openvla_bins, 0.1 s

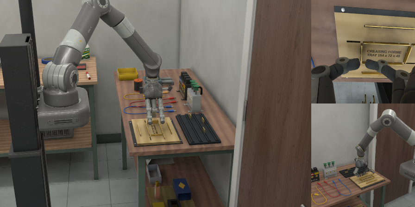R -16 58 2128, 0 94 35, 16 34 -93, 10, tips 0 -19 157, 30 125 156, 0 15 159, -30 123 158. Base. Camera 911, 1 -93 -38

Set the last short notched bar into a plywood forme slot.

128 125 127 128 128 128 18 128 128 128 128 128 128 128 128 128 128 128 128 128 128 128
